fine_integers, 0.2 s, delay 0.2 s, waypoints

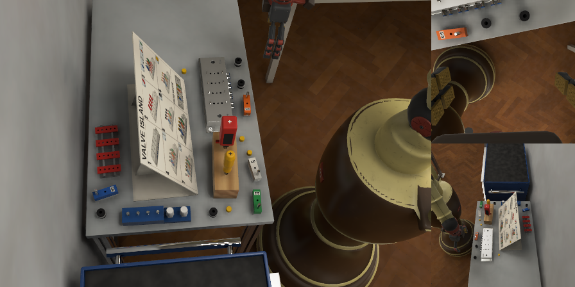R 385 -366 208, 0 0 -100, 0 -100 0, 132. Base. Camera 582 571 1280, -4 -46 -89, -100 -5 7
38548,-36628,20785,-31400,-2,46,13195,0,0,0

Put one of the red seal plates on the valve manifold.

38557,-36554,20798,-31408,-1,16,13199,3614,-7718,878
